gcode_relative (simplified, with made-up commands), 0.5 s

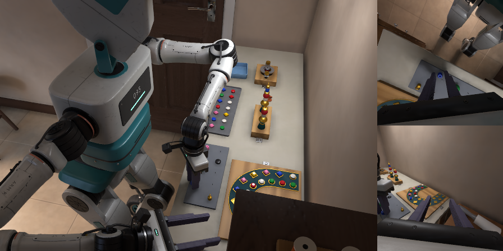R 483 -289 180, 73 61 -31, 64 -76 0, 60. L 355 -53 26, 0 0 -100, -68 73 0, 28. Base. Camera 590 -728 990, -25 67 -70, 94 35 0

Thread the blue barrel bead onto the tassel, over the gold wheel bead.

T2 G91 G1 X-0.1 Y-0.1 Z-0.4 A0.0 B0.0 C0.0 S12.1
